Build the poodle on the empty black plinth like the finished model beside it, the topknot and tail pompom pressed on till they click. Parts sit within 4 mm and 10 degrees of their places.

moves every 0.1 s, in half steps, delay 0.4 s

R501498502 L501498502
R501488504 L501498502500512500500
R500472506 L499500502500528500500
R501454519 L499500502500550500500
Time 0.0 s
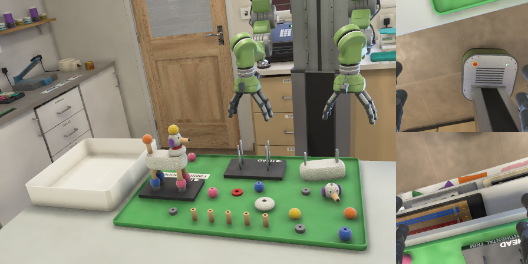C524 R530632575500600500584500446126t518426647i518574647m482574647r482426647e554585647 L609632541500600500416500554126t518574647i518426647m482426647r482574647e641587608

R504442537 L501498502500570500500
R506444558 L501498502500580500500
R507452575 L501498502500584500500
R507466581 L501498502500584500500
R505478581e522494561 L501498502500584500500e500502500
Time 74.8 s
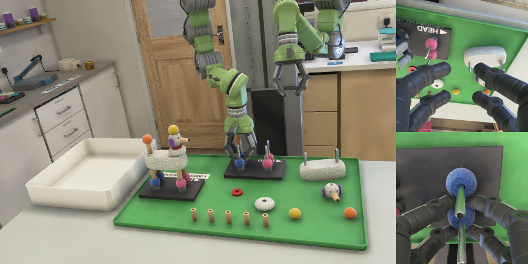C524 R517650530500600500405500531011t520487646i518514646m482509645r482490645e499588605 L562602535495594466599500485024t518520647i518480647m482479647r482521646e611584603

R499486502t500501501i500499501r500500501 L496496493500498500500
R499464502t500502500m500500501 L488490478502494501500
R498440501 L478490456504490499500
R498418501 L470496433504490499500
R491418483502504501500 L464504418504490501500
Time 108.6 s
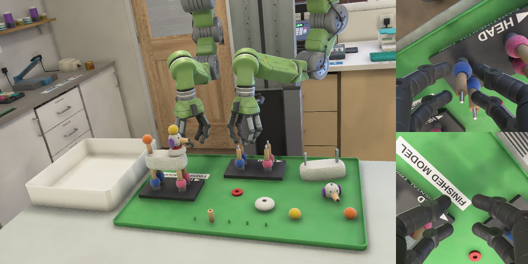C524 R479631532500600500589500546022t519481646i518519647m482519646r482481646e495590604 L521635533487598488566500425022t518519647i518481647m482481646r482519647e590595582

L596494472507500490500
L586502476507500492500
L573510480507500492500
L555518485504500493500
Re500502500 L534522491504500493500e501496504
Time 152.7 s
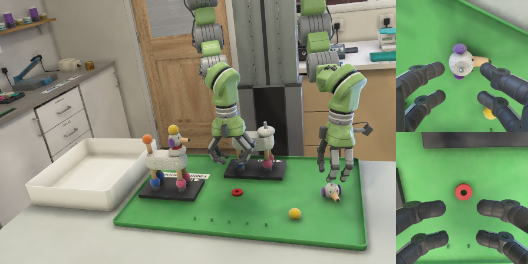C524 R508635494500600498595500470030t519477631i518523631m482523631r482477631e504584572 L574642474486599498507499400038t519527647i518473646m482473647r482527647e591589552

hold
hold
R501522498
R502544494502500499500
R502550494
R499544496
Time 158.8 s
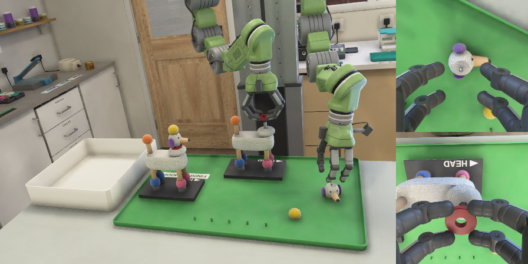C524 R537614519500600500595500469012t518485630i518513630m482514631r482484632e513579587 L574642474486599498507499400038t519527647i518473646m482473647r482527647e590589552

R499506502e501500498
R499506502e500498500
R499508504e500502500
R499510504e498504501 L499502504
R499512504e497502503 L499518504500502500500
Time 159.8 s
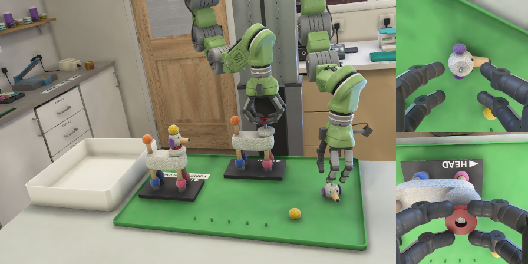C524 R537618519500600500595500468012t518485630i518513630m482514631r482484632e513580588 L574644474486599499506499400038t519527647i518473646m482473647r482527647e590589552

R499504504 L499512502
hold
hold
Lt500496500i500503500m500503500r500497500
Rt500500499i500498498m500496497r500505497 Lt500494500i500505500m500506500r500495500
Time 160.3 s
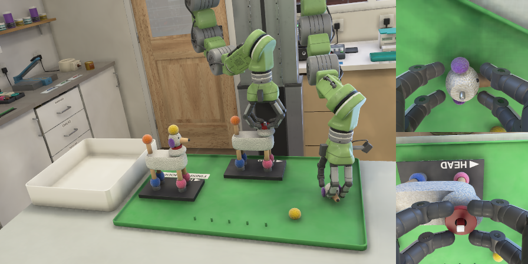C524 R537622519500600500595500468012t518485630i518513630m482514631r482484632e513581589 L574655474486599499506500400038t519527647i518473646m482473647r482527647e591592552

Rt500496500i500504499m500502498r500499498 Lt500494500r500495500
Rt500494501i500508501m500507500r500495499 Lt500494500i500505500m500506500r500495500
Rt500494501i500508501m500508500r500494499 Lt500494500i500505500m500506500r500495500
Rm500506501 Lt500494500i500505500m500506500r500495500
Rt500499500m500502500r500498500 Lt500499500i500501500m500503500r500495500
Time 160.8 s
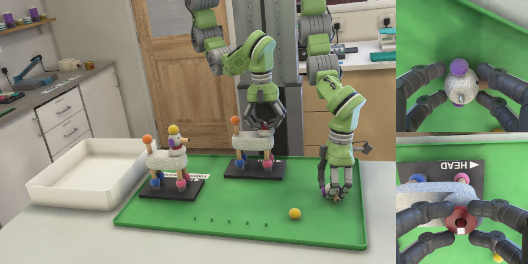C524 R537622519500600500595500468012t518485630i518513630m482514631r482484632e512581589 L574656474486599499506500400033t519524647i518475646m482475647r482525647e591592552

Lm500500499r500494500
Lt499492497i500509497m500510496r500492497
Lt499486495i500518494m500519493r500485494
R498496501 L499494504t500486494i500518493m500520492r500485493
R498476501 L499480504500498500500t500487495i500517494m500519493
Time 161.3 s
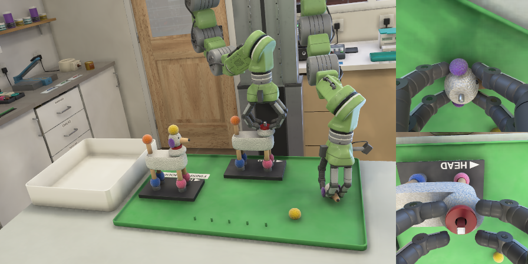C524 R537622519500600500595500468027t518478631i518521631m482521631r482479630e512581589 L574655474486599499506500400023t519518648i518479647m482481647r482518647e591592552

R492456506 L497460503500496500500r500485494
R466448515498500499500e485458516 L494436507500490500500r500484493e499494498
R436450525 L489420516500482500500i500517493m500519493
R413462533496500501500 L479408527500474500500t499487495i500519493m500520492r500482493
R400478535493500504500 L469406541501470498500t499485493i500521491m500522490r500480491
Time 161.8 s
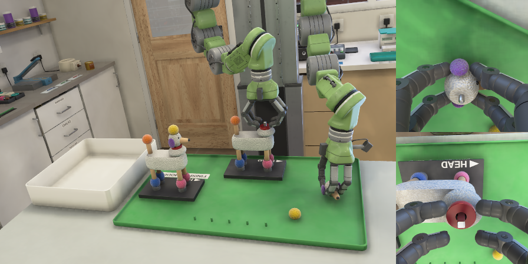C524 R537620519500600500595500468027t518479631i518522631m482521631r482479630e513580588 L574654475486599499506500400018t519515646i518481646m482482646r482516646e591592552

R396488534490500505500 L461410549501466498500t499484493i500523490m500524489r500478490
R397496532490500505500 L454422555502462501500
R400502529490500505500 L451434559502462501500m500524490
R407506527490500505500e483512543 L451442561502462501500e492482519
R421512520490500505500 L450450562502462501500
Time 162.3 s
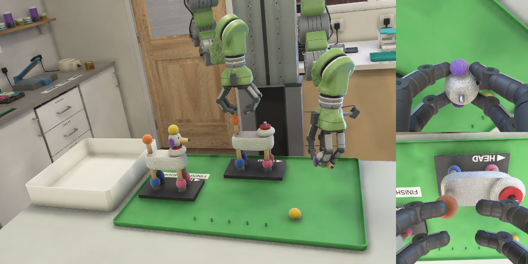C524 R519609524499600496595499468027t518479631i518522631m482521631r482479630e505574598 L570633479487599496525499403017t519515646i518482646m482483646r482516646e589589557

R437516517490500505500 L450458564502462501500
R459522511490500505500 L447464566502460501500
R477524508493500504500 L450468564502462501500
R491514503 L452472563502462501500
R499504502498500501500 L453478559502462501500
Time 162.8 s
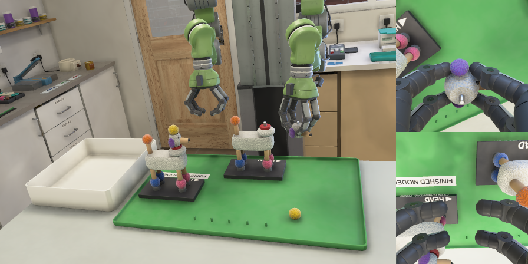C524 R492610531496599485595499469027t518479631i518522631m482521631r482479630e500578610 L556614496489599490560499420017t519515646i518482646m482483646r482516646e586585567

R502500501 L457486554502462501500
Re500502500 L463492547502464501500e500476523
L473502536502466501500e500488515
L482510524501472502500
L493508510499484502500
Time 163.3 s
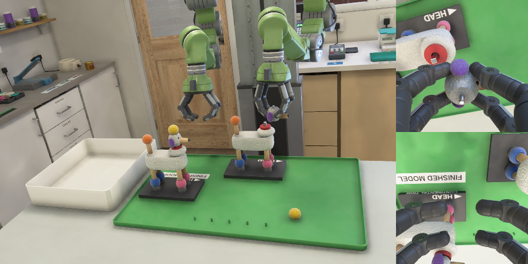C524 R487614532494598480595500469027t518479631i518522631m482521631r482479630e499582615 L543607511493599488583499444017t519515646i518482646m482483646r482516646e585578577

L499502504
hold
hold
hold
hold
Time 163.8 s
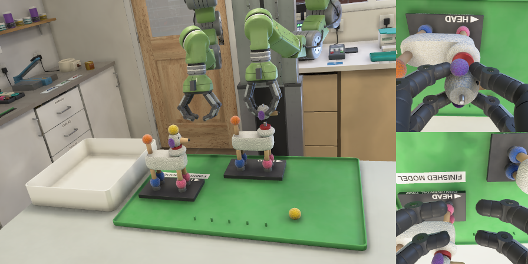C524 R487614532494598480595500469027t518479631i518522631m482521631r482479630e499583615 L536608519496599487595500469017t519515646i518482646m482483646r482516646e585576581

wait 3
L503504503
L505510504
L503510503
L501506502
L501508502
R501500502 L501510502
L502512501
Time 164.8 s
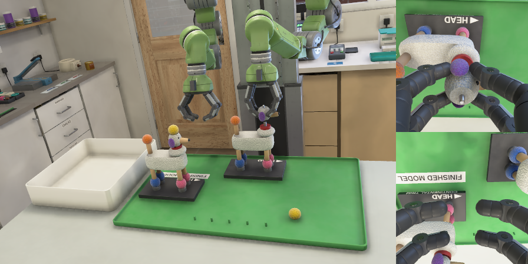C524 R487614532494598480595500469027t518479631i518522631m482521631r482479630e499583615 L537609519496599487595500469017t519515646i518482646m482483646r482516646e585577582

L502512501
L501512502
L501508502
L501506502
R501498502
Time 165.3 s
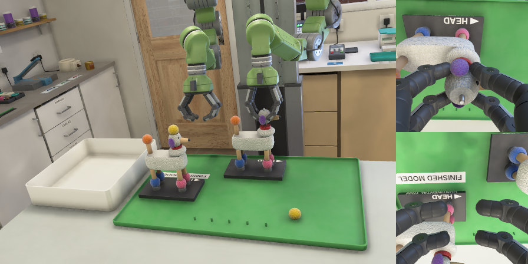C524 R487614532494598480595500469027t518479631i518522631m482521631r482479630e500583615 L537612519496599487595500469017t519515646i518482646m482483646r482516646e586579582

hold
hold
Lt499488495i501517493m501518493r501483492
Lt500496499i500506498m500506498r500494498
Lt500501500i500499500m500499500r500501500
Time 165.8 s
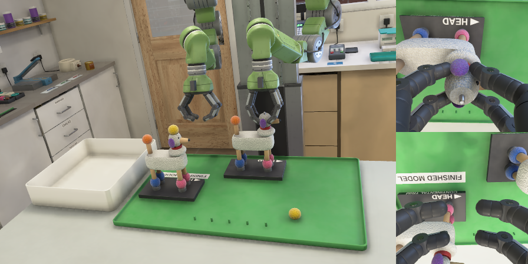C524 R487614532494598480595500469027t518479631i518522631m482521631r482479630e500583615 L537614519496599487595500469017t519515646i518482646m482483646r482516646e586580583

Lt500501500i500499500m500499500r500501500
Lt500502500i500499500m500499500r500501500
Lt500502500i500498500m500498500r500502500
Lt499507500i500494500m500494500r500505500
Lt499510500i500492500m500492500r500508500
Lt499507500i500495500m500494500
Li500499500m500498500r500504500
L499494502r500501500
L499476502t500499500
L501456498t500503500i500497500m500497500r500503500
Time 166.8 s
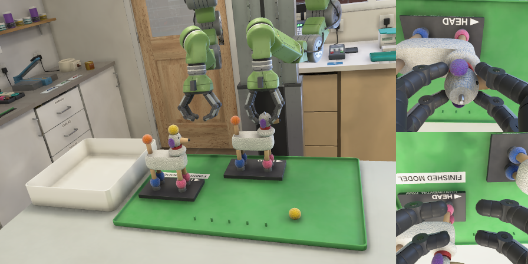C524 R487614532494598480595500469027t518479631i518522631m482521631r482479630e500583615 L537614519496599487595500469029t519521647i518477646m482478647r482521647e586580583

L498450479499496502500
L493456454498490501500m500497500
Re502492501 L492486427496488501500
L494518408496488501500
L498534401496488501500
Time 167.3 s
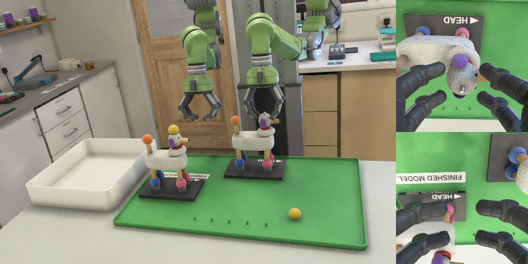C524 R487614532494598480595500469027t518479631i518522631m482521631r482479630e500583615 L537611519496599487595500469036t519526647i518474646m482474647r482526647e585577582

L502538401495490503500
L507540404493490502500
Re500498500 L511542407494492500500e484518441
L513544408494494500500
L515548408495494503500
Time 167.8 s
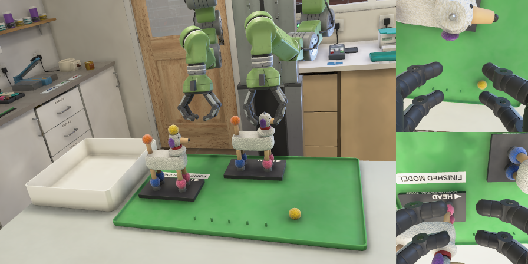C524 R487614532494598480595500469027t518479631i518522631m482521631r482479630e500582615 L535608498497599484598500479043t519529647i518471646m482471647r482529647e578575568

L518552410
L521560416496498501500
L519568428
L515572442
L511568462
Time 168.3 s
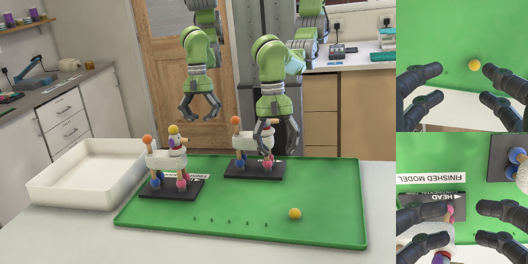C524 R487614532494598480595500469027t518479631i518522631m482521631r482479630e500582615 L538620472497598482599500486043t519529647i518471646m482471647r482529647e574577551

L508562479
L507554492
L503542497
L501524502
hold
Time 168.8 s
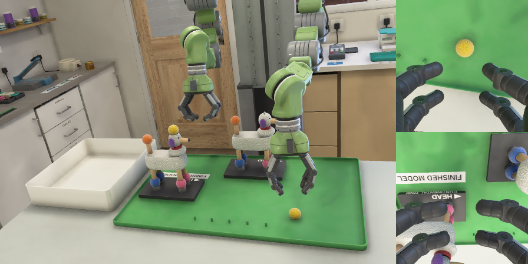C524 R487614532494598480595500469027t518479631i518522631m482521631r482479630e500582616 L542636454497598481599500487043t519529647i518471646m482471647r482529647e573575538

hold
hold
L500516500
L500534500
L499538502
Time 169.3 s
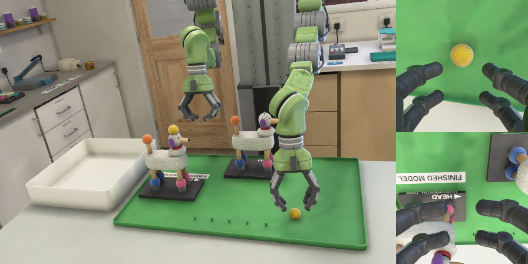C524 R487614532494598480595500469027t518479631i518522631m482521631r482479630e500582616 L543647452497598480599500487043t519529647i518471646m482471647r482529647e573577536

L499526502498500499500
L501514502
hold
hold
Lt500497500i500502500m500503500r500497500
